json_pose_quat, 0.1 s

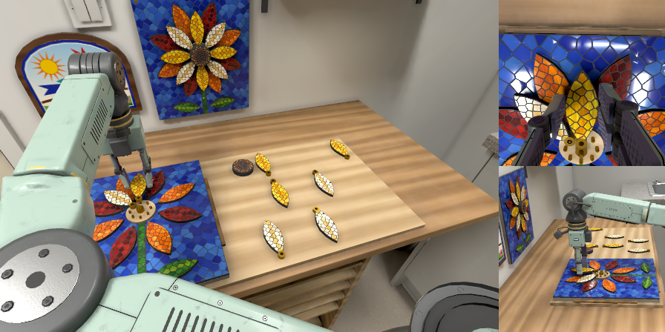R 750 288 65, 0 0 -100, 1 -100 0, 36. Base. Camera 243 180 485, 72 -24 -65, -31 -95 1
{"arm": {"position": [0.750, 0.288, 0.065], "rotation": [0.000, 1.000, 0.003, 0.001], "gripper": 0.036}, "base": [0.000, 0.000, 0.000]}

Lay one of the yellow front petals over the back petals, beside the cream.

{"arm": {"position": [0.750, 0.288, 0.061], "rotation": [0.000, 1.000, 0.004, 0.002], "gripper": 0.030}}
